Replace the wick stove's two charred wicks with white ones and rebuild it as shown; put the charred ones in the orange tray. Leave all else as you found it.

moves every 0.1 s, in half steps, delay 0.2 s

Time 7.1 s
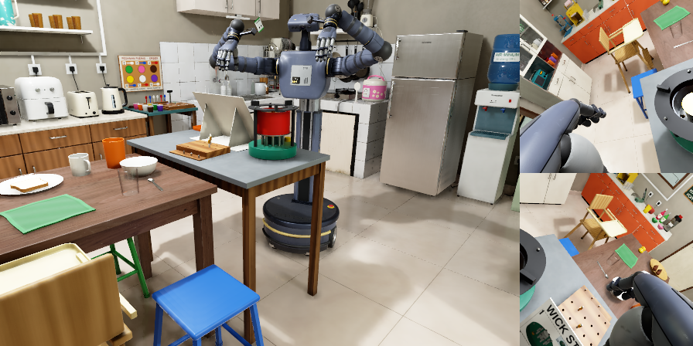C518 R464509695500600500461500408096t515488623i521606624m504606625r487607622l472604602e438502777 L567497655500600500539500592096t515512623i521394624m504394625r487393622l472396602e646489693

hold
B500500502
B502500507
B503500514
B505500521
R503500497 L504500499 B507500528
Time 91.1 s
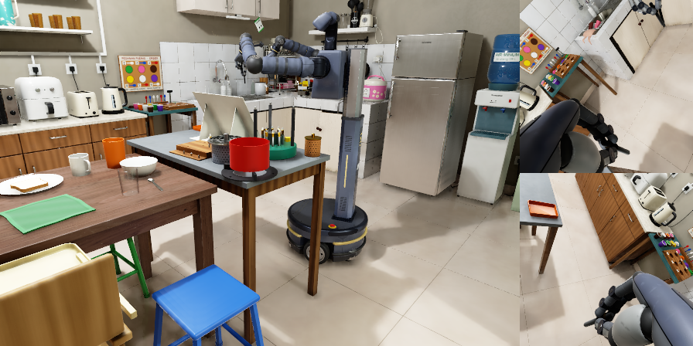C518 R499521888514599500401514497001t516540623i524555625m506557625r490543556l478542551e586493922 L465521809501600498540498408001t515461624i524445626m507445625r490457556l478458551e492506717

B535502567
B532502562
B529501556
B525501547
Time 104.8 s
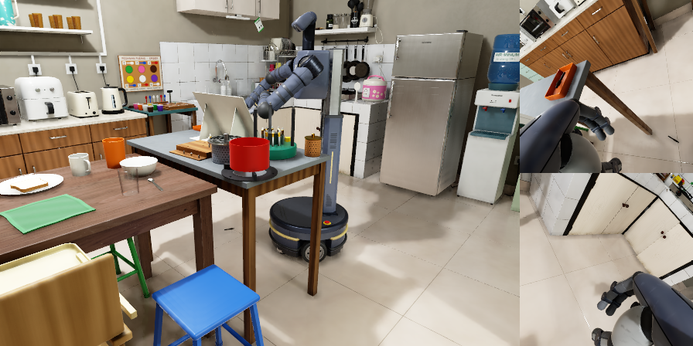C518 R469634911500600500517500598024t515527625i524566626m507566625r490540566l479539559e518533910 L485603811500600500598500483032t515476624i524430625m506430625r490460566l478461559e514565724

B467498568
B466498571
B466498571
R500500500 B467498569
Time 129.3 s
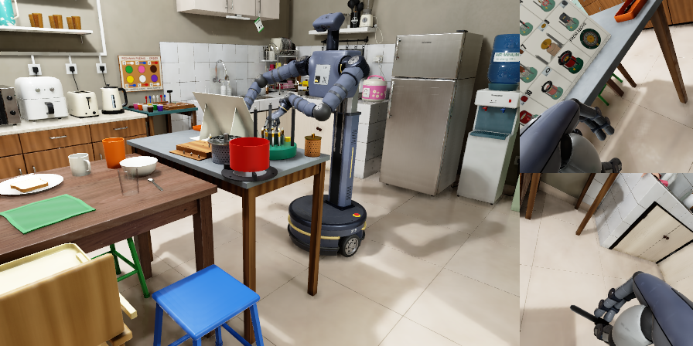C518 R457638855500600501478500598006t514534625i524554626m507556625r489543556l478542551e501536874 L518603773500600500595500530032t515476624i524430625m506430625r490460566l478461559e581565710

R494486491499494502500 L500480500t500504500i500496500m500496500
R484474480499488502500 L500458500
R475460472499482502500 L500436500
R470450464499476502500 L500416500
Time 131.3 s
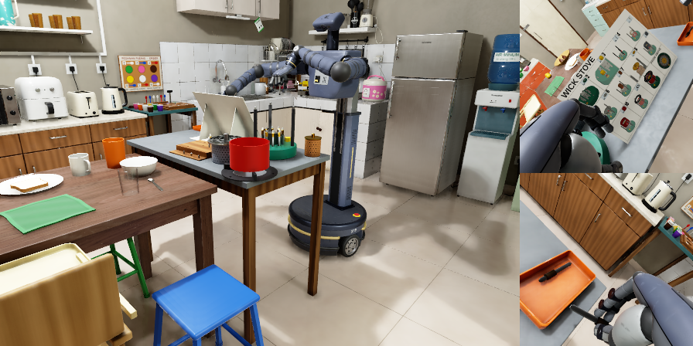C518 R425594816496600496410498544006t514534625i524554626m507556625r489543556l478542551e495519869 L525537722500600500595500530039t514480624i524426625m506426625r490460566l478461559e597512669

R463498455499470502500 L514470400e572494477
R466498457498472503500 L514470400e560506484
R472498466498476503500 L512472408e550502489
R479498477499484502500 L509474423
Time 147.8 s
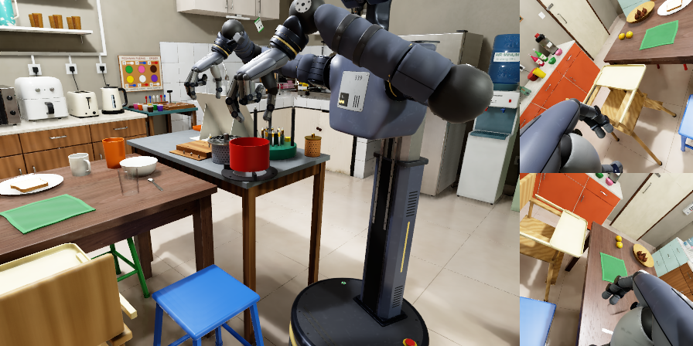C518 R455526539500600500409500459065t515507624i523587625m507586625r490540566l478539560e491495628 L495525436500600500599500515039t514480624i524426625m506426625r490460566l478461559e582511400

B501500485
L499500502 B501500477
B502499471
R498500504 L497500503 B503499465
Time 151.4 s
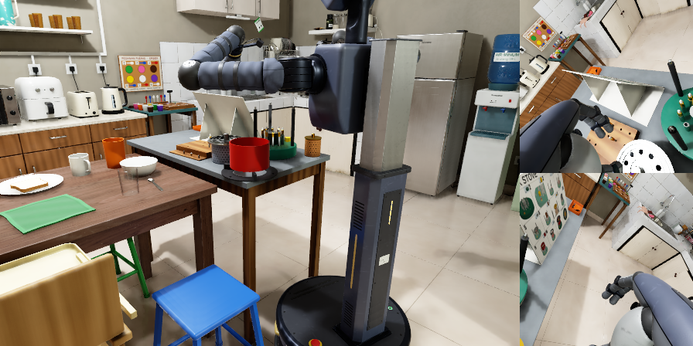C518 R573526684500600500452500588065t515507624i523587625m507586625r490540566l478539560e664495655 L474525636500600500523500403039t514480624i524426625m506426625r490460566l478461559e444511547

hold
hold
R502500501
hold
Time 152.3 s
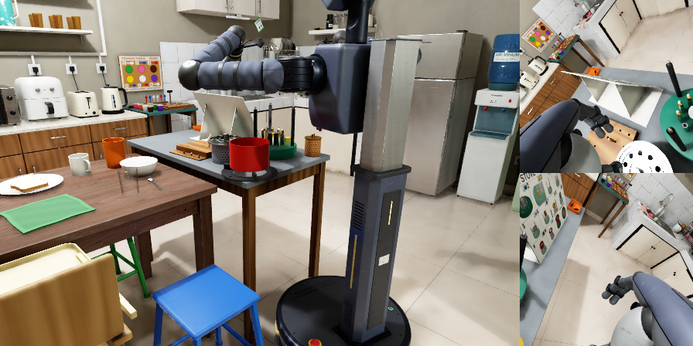C518 R573525684500600500452500588065t515507624i523587625m507587625r490540566l478539560e664495655 L474525636500600501523500403039t514480624i524426625m506426625r490460566l478461559e444512547

Ri500508500 L457564554502502501500
L452574558502502501500
L449576559502502501500
L449576561502502501500
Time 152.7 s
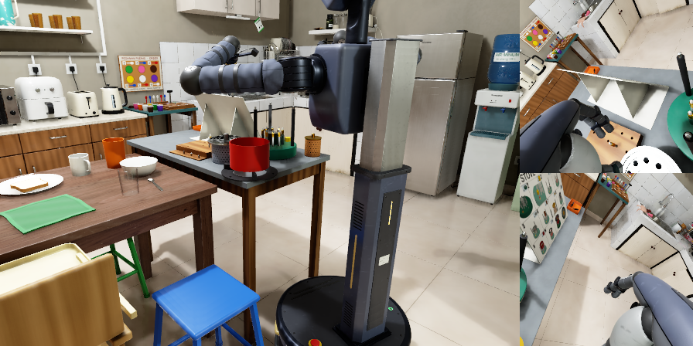C518 R573525684500600500452500588094t515492624i524601626m507601625r490540566l478539560e664495655 L466538646500600500522500402039t514480624i524426625m506426625r490460566l478461559e445518551

L450576562504502502500
L450576562504502500500
L450574562e519522540
L451574560502502501500
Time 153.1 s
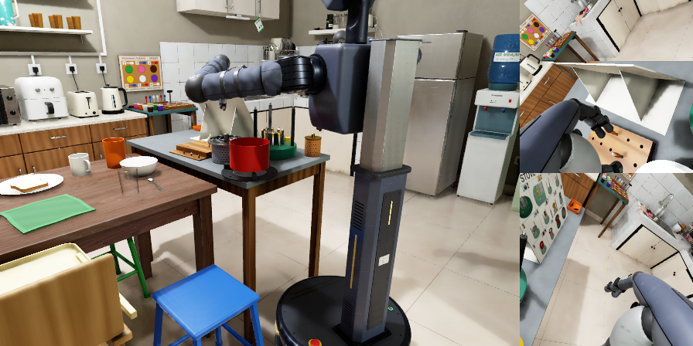C518 R573525684500600500452500588095t515492624i524602626m507601625r490540566l478539560e664495655 L453557661500600502520502402039t514480624i524426625m506426625r490460566l478461559e449525558

L451574560504504502500
L452572558
L454566555
L465552543502502501500
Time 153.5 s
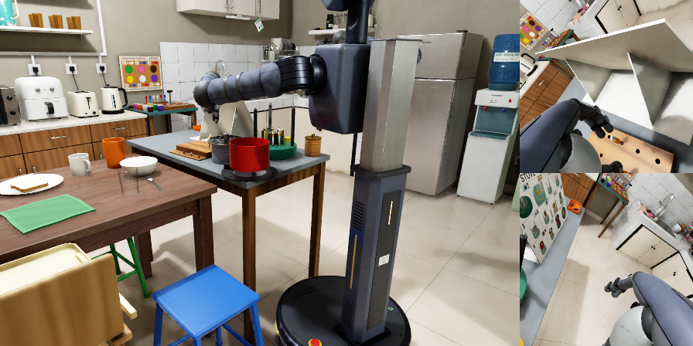C518 R573525684500600500452500588095t515492624i524602626m507601625r490540566l478539560e664495655 L444571673500600502518502402039t514480624i524426625m506426625r490460566l478461559e455530570

L477534529
L487514516
hold
L500498500
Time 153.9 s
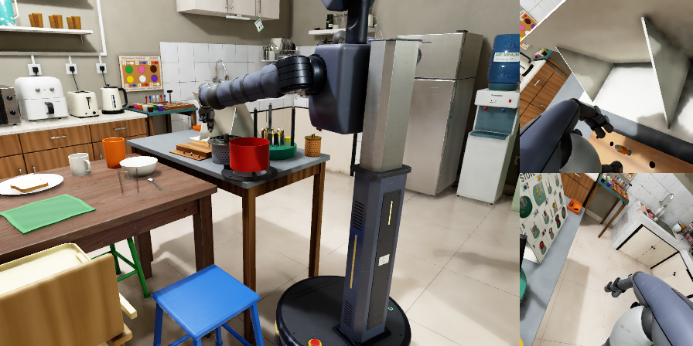C518 R573526684500600500452500588095t515492624i524602626m507601625r490540566l478539560e664495655 L437582681500600503517502401039t514480624i524426625m506426625r490460566l478461559e462531580

hold
L500502500t501496500i500504500m500504500
L502512501502500501500t501495500i500505500m500505500
L503524499
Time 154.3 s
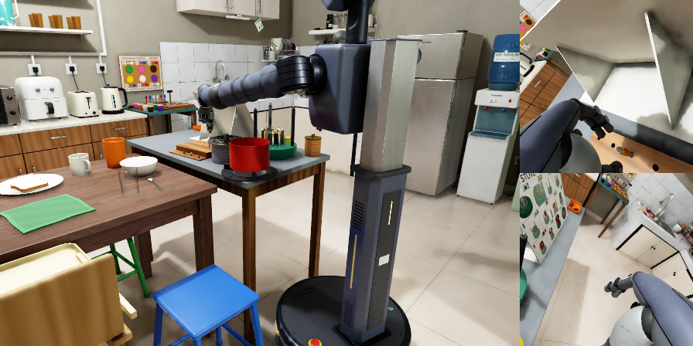C518 R573525684500600500452500588095t515492624i524602626m507601625r490540566l478539560e664495655 L437582681500600503517503401039t514480624i524426625m506426625r490460566l478461559e462531580

L501534498t500496500i500505500m500505500
L500538500t500497500i500505500m500505500
L502532501t500497500i500505500m500505500
L500522500t500497500i500505500m500505500
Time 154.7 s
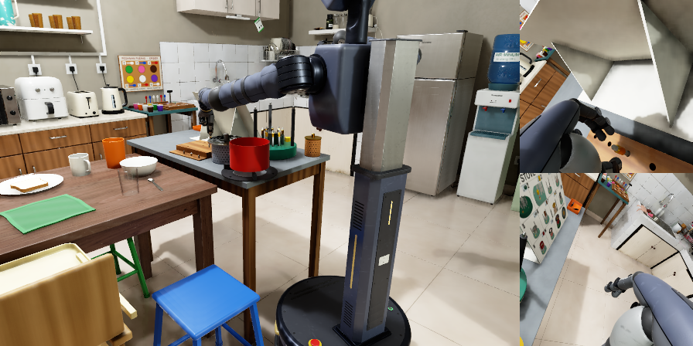C518 R573525684500600500452500588095t515492624i524602626m507601625r490540566l478539560e664495655 L437588681500600504517504401028t515475624i524432625m506432625r490460566l478461559e464534580

L500512500t500497500i500505500m500505500
Lt500497500i500505500m500505500
Lt500496500i500505500m500505500
L500500500499500502500t500496500i500505500m500505500
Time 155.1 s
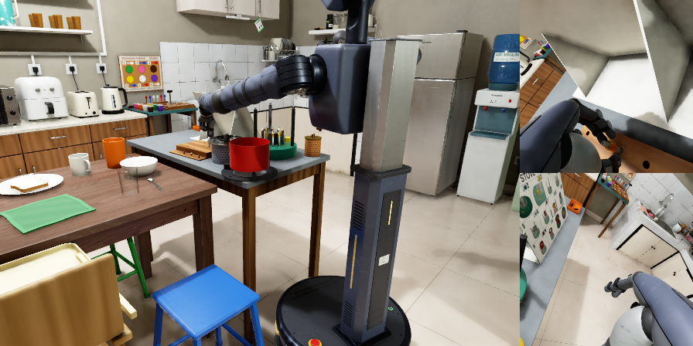C518 R573526684500600500452500588095t515492624i524602626m507601625r490540566l478539560e664495655 L437592681500600504517504402018t515472624i524438625m506438625r490460566l478461559e465536581

Lt500496500i500505500m500505500
Lt499496500i500505500m500505500
Lt499496500i500506500m500505500
Lt500498500m500505500
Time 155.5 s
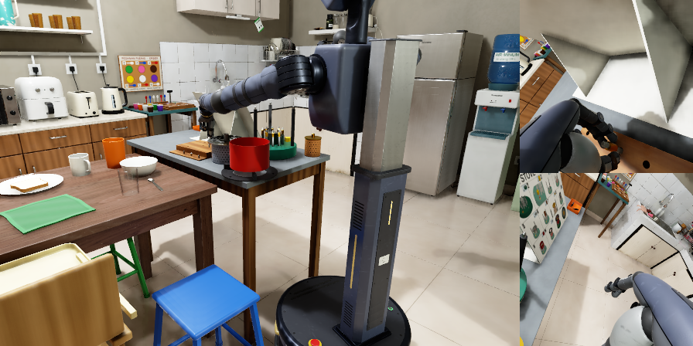C518 R573526684500600500452500588095t515492624i524602626m507601625r490540566l478539560e664495655 L437592682499600503517504401007t515467624i524445626m506445625r490460566l478461559e465536581

Lt501494498i499503498m500502498r500500499
Lt502487495i498504497m499505496r500500497l501500498
Lt502482493i498506496m499506495
L501498498t501486495i498506497m499505497r500500497l501499497
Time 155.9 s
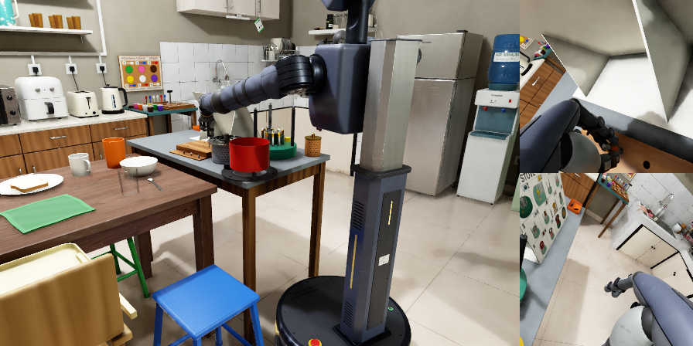C518 R573525684500600500452500588095t515492624i524602626m507601625r490540566l478539560e664495655 L437592682499600503517504401004t515467624i524447626m507447625r490460566l478461559e465536581

L500486500t500491497i499506498m500504498r500500497l501499497
L500474500t500492498r500500497
L500466500r500500497l500500498
L500464500r500500497l500500498
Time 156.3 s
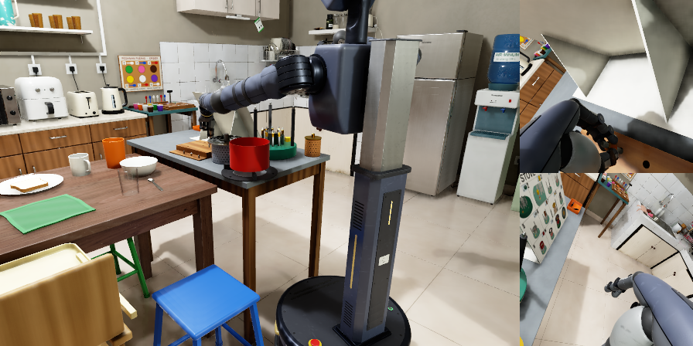C518 R573526684500600500452500588095t515492624i524602626m507601625r490540566l478539560e664495655 L437590682499600503517504401003t516464623i524446625m506446625r490460562l479460556e464535580

L498468499
L499476497i498505498r500499497l500499498
L500486500
hold
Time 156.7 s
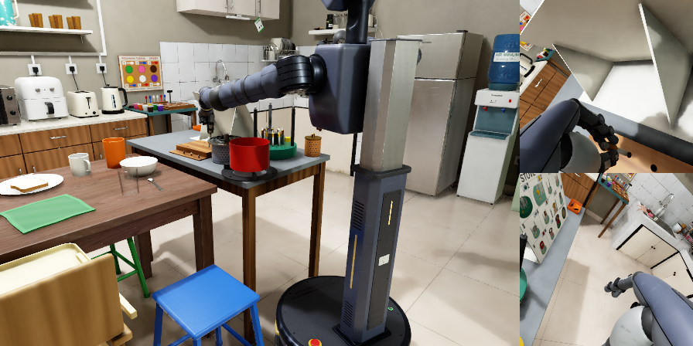C518 R573525684500600500452500588095t515492624i524602626m507601625r490540566l478539560e664495655 L437582681499600503517504402003t515465624i524447625m506447625r490460558l479460553e462532579

Lt501490497r499499499l500499498
hold
L502500496e494494494
L509494487500506500500r500498499
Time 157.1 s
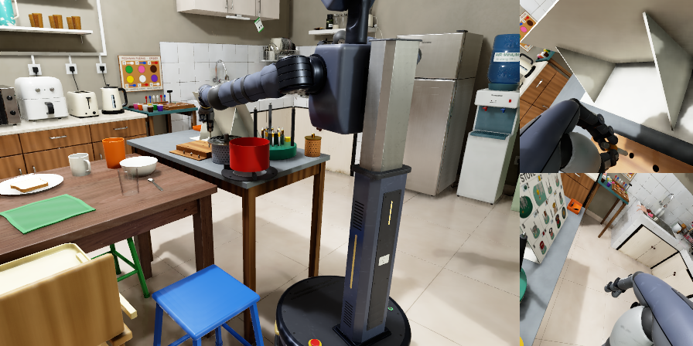C518 R573526684500600500452500588095t515492624i524602626m507601625r490540566l478539560e664495655 L437582682499600503517504401003t515465624i523446625m506447625r490459557l478459551e462532580

L520488477500514500500
L533482465500524500500
L542476457500530500500
L548474453498534499500i499506498
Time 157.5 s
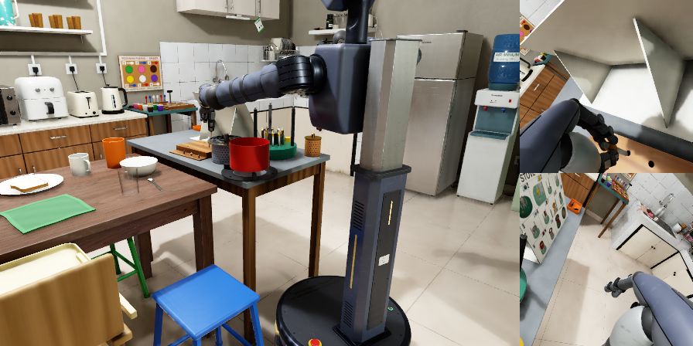C518 R573526684500600500452500588095t515492624i524602626m507601625r490540566l478539560e664495655 L440580678499600503509504401003t515465624i523446625m506446625r490457556l478458551e458532573

L553474454498534499500t501488496m500505498
L555474457498536499500t501486495i498508497m500506497
L556474460498536499500m499507497
L556472465498536499500t501485495i498509497m499508497
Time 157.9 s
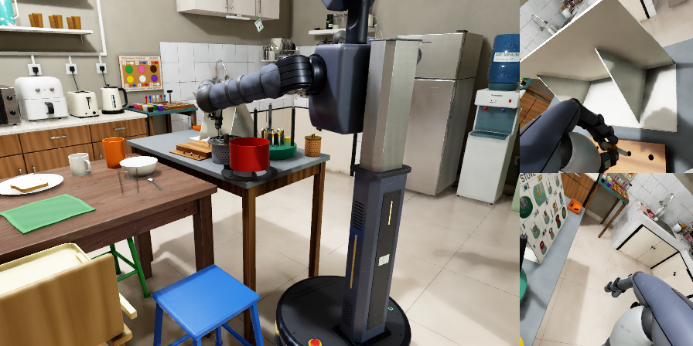C518 R573525684500600500452500588095t515492624i524602626m507601625r490540566l478539560e664495655 L453574667499600503480503402003t515464624i524446625m507446625r490457556l478458551e453532563

L557474467498536499500
L561474472498536499500e495490493
L562476475496534498500
L563476477496534498500
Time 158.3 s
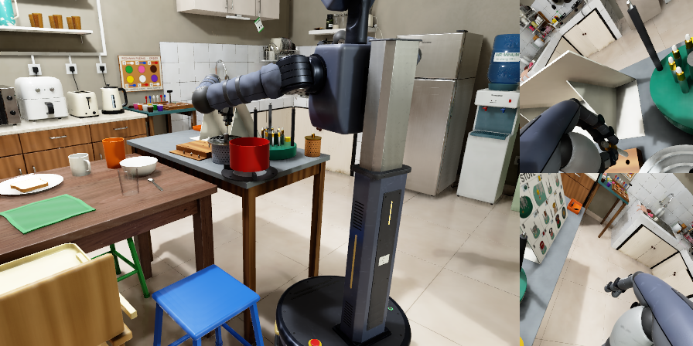C518 R573525684500600500452500588095t515492624i524602626m507601625r490540566l478539560e664495655 L464569660500600503458502409002t515464624i524447625m506447625r490457556l478458551e451531560

L563478480498536499500t501487496i498507497m500506497
L563478484498536499500t501489496i498506497m500505497
L567480486498536499500t500490497
L569484490498536499500i498506498
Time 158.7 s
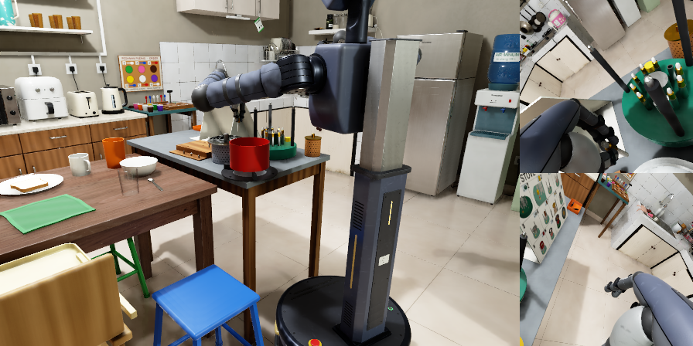C518 R573526684500600500452500588095t515492624i524602626m507601625r490540566l478539560e664495655 L478563655500600501435501424002t515464624i524447625m506447625r490457556l478458551e452530562

L570490493498534499500
L568500496498532499500
L563508498498530499500
L547512501500524500500e515502527
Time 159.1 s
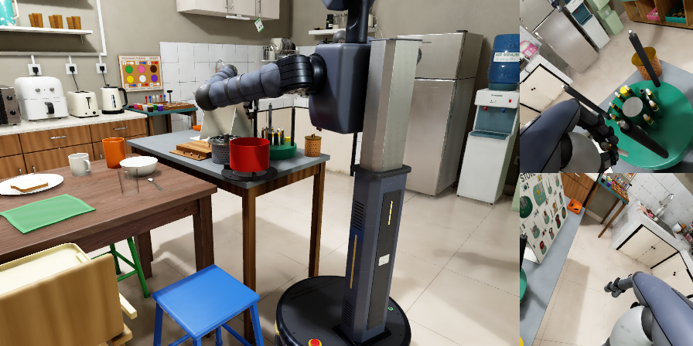C518 R573525684500600500452500588095t515492624i524602626m507601625r490540566l478539560e664495655 L493561653501600500417501444003t515465624i524447626m506447625r490457556l478458551e455531569

L531508501500516500500
L516502500500508500500
hold
hold
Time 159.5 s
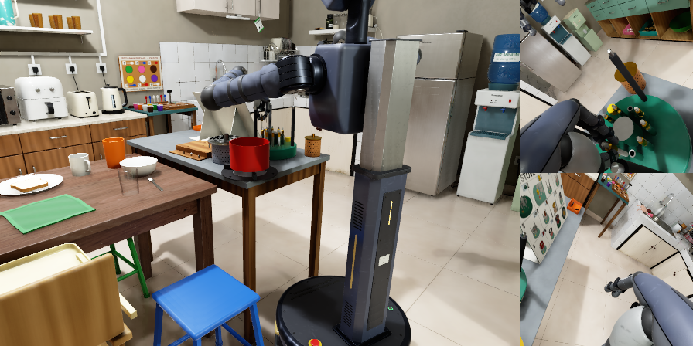C518 R573526684500600500452500588095t515492624i524602626m507601625r490540566l478539560e664495655 L503562653501600499409500458003t515465624i524447626m506447625r490457556l478458551e457531573

hold
L500506500501504498500
L500512500502510496500
L500516500501512498500
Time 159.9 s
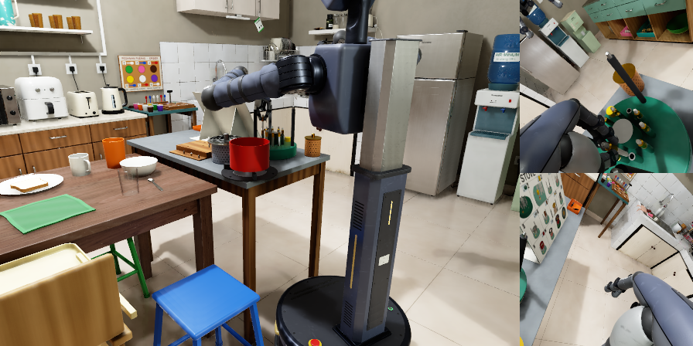C518 R573525684500600500452500588095t515492624i524602626m507601625r490540566l478539560e664495655 L503563653501600500408501460003t515465624i524447626m506447625r490457556l478458551e458532573

L500516500501510498500
L500516500501508498500
L498516499501506498500
L498518499
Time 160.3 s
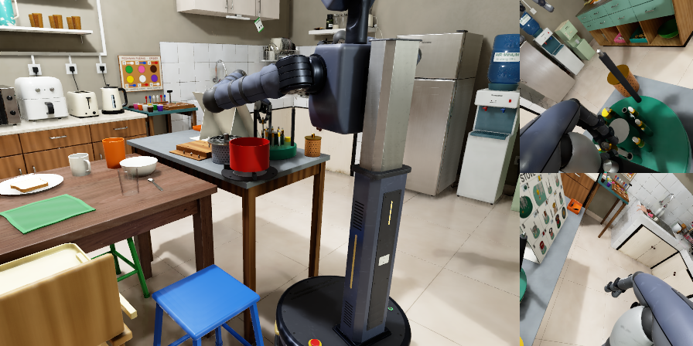C518 R573526684500600500452500588095t515492624i524602626m507601625r490540566l478539560e664495655 L503567653503600500406503467003t515465624i524447626m506447625r490457556l478458551e459534574

L500516500
L500508500
hold
Lt502487496i498507497
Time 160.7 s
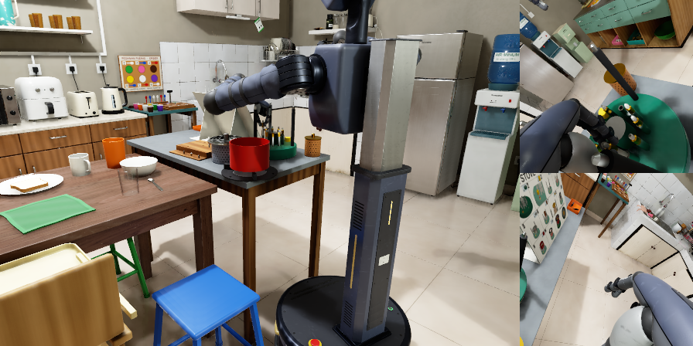C518 R573525684500600500452500588095t515492624i524602626m507601625r490540566l478539560e664495655 L503569653503600501405503469003t515465624i524447626m506447625r490457556l478458551e459535573

Lt502485495m499506497
L500506500t502484494i498508496m499507497
L500516500
L498526499
L498534499i498509497
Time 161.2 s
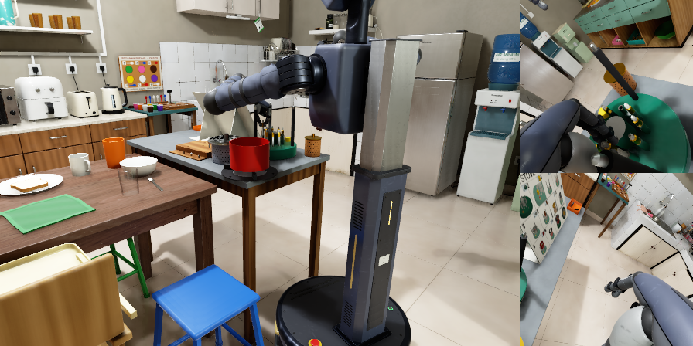C518 R573525684500600500452500588095t515492624i524602626m507601625r490540566l478539560e664495655 L503570653503600501405504469001t515464624i524447625m506447625r490457556l478458551e459536573

L498538499
L498538499
L500538500
L500538500
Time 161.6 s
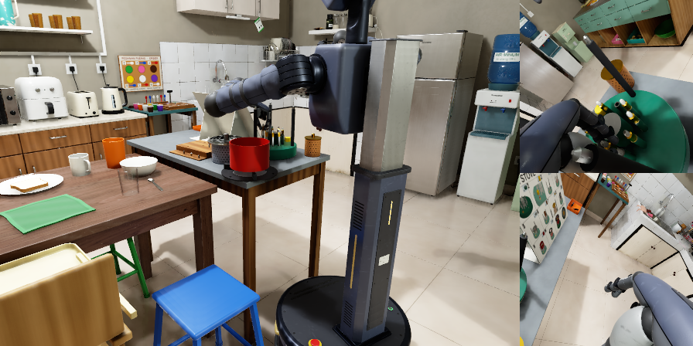C518 R573525684500600500452500588095t515492624i524602626m507601625r490540566l478539560e664495655 L503575653503600501405504468001t516463623i524447625m506447625r490457556l478458551e460538573

L500534500
L500522500
hold
L500520500
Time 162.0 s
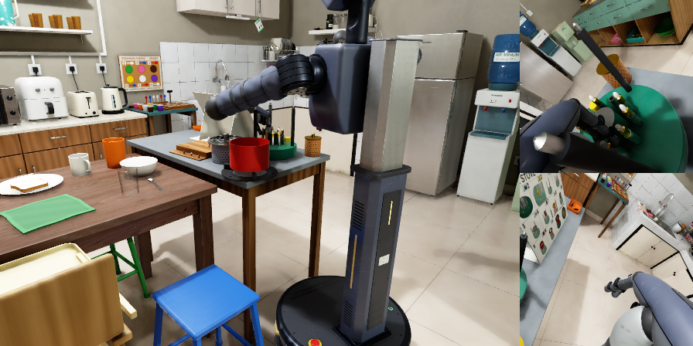C518 R573525683500600500452500588095t515492624i524602626m507601625r490540566l478539560e664495655 L503580653504600501405504468001t516464623i524448625m506448625r490457556l478458551e461540572

hold
Lt501489497i498506498m500504498
L498514499t500496499i499502499m500502499
L498508499t500501500i500499500m500499500
L500502500t500502500i500498500m500498500
L500494500t500503500i500497500m500497500
L500478500t500504500i500496500m500496500e494482503
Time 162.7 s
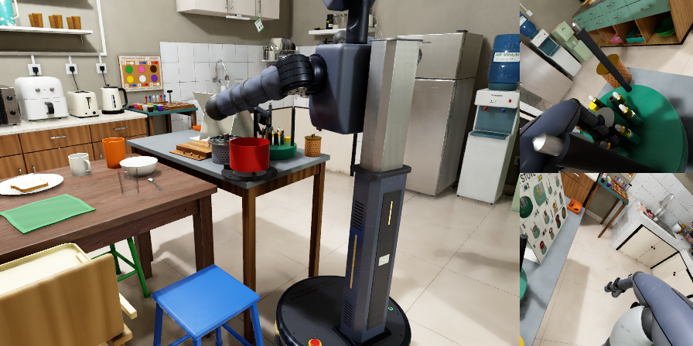C518 R573526684500600500452500588095t515492624i524602626m507601625r490540566l478539560e664495655 L503580653503600501405503468004t515466624i524446625m506447625r490457556l478458551e461540572

L498458499t500513500i501484499m500483500r500502504l500501504
L488440500500496500500t500515501i500480500m500479500r500501503l500501503
L476434503500492500500t500510501i499484500m500484501r500502507l501502506
L448444508499484502500i499493500r500501504l500501503
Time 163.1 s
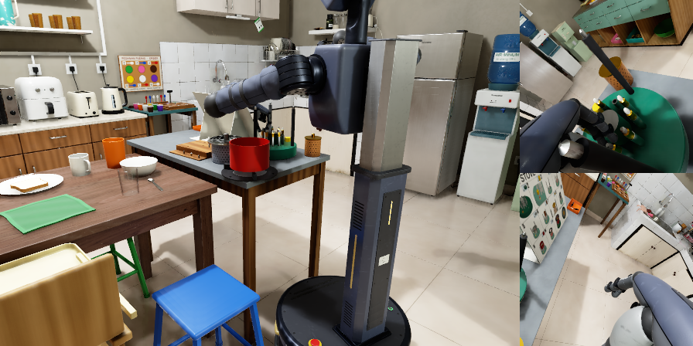C518 R573525684500600500452500588095t515492624i524602626m507601625r490540566l478539560e664495655 L502573653503600500405503468021t515473624i525437625m506437625r490458558l478459552e459536573

L423460515499474502500t500501500r500500504
L409480516500470500500m500501500r500500502l500500502
L403498515500468500500r500500502
L405516516499468502500r500500502
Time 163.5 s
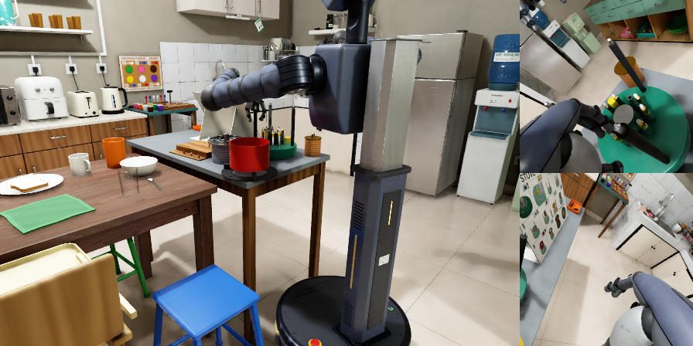C518 R573525684500600500452500588095t515492624i524602626m507601625r490540566l478539560e664495655 L489562656502600501411503454040t515480624i524426625m506425626r490459563l478460556e456530571

L409530516499470502500r500500502l501500502
L412540515499470502500r500501501e497500494
L412544515499470502500r500501501e499500497
L410542515501470503500
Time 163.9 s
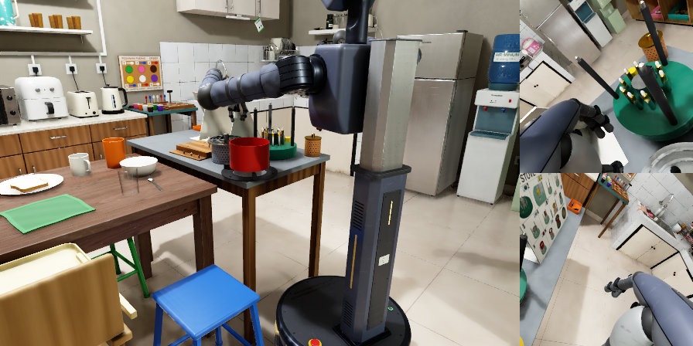C518 R573525684500600500452500588095t515492624i524602626m507601625r490540566l478539560e664495655 L468567659502600500425502434040t515481624i524426625m506426626r490459565l479461559e455530568

L413542514501472503500
L419540515499472502500
L426536514499474502500
L442526509501482503500
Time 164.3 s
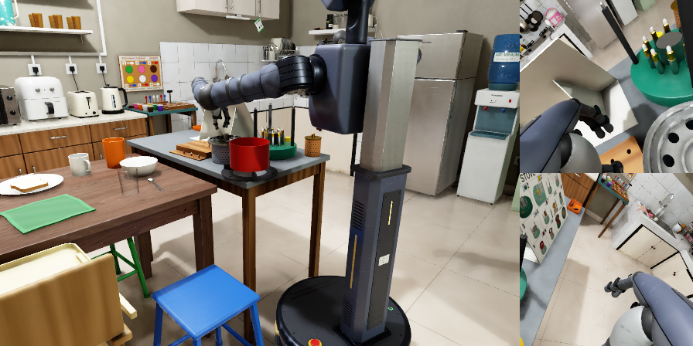C518 R573525684500600500452500588095t515492624i524602626m507601625r490540566l478539560e664495655 L448576663501600500441501419040t515481624i524426625m506426626r490460566l479461559e456531571

L462518507501488503500
L482508504
L495500502500498500500
hold
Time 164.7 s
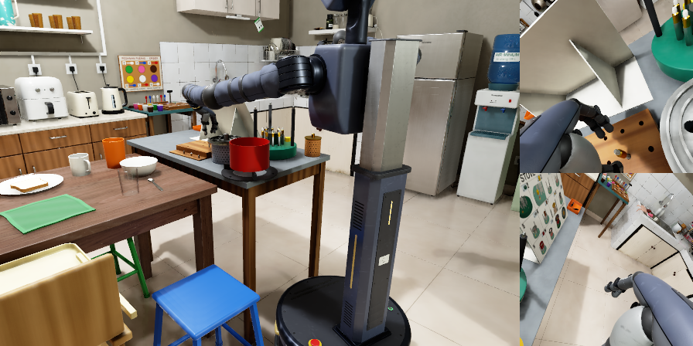C518 R573525684500600500452500588095t515492624i524602626m507601625r490540566l478539560e664495655 L437582665501600500452500412040t515481624i524426625m506426626r490460566l479461559e459530575

hold
L502512501t500496500i500503500m501505500
L500526500501500503500t500495500i500504500
L502534501i500504500m500505500
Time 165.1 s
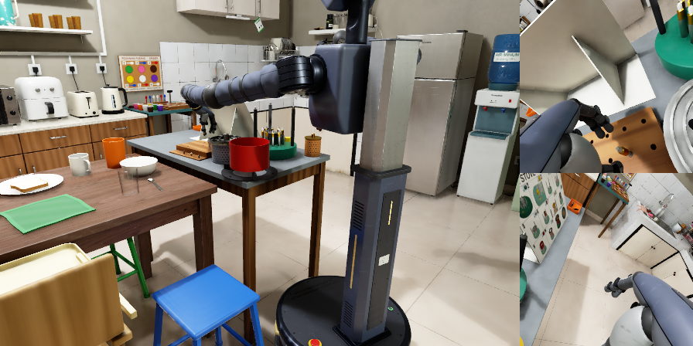C518 R573525684500600500452500588095t515492624i524602626m507601625r490540566l478539560e664495655 L437582665501600500453500412039t515481624i524426625m506426626r490460566l479461559e459531576

L500536500t500496500i500504500m500506500
L501532498t500496500i500504500m500506500
L500522500i500504500m500506500
L500512500t500496500i500504500m500506500
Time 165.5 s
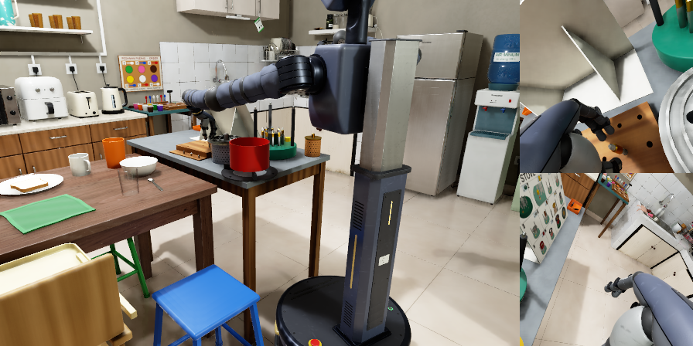C518 R573525684500600500452500588095t515492624i524602626m507601625r490540566l478539560e664495655 L437590665500600500453500412028t515475624i524431625m506433626r490460566l479461559e461534577

Lt500496500i500504500m500506500
Lt500496500i500504500m500506500
Lt500496500i500504500m500506499
Lt499496500i500504500m500506499
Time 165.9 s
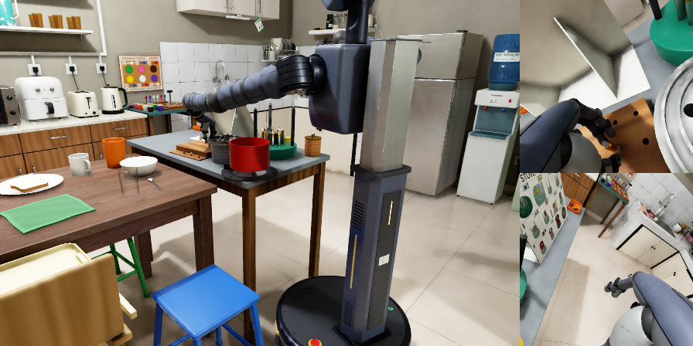C518 R573525684500600500452500588095t515492624i524602626m507601625r490540566l478539560e664495655 L437592665500600500453500412017t516471624i524436625m506441626r490460566l479461559e461534577

Lt499496500i500504500m500506500
Lt500496500i500504500
Lt500500499i500504500m500499500
L500500500t500500499i500504500m500499499
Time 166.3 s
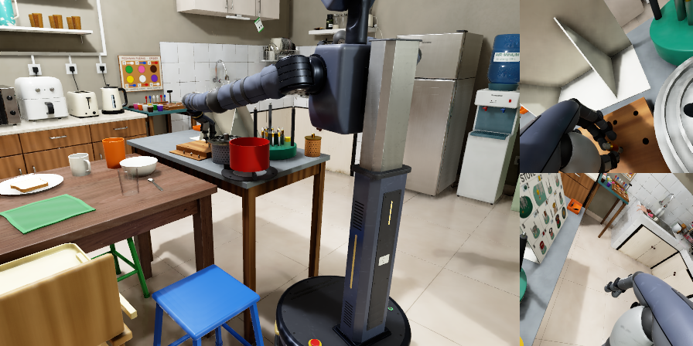C518 R573525684500600500452500588095t515492624i524602626m507601625r490540566l478539560e664495655 L437592665500600500453500412008t515467625i524441625m507447626r490460566l479461559e461534577

Li500505500
Li500505500
L500498500i499500500
L500486500t501493499i499502499m500503499r500500499l500500499
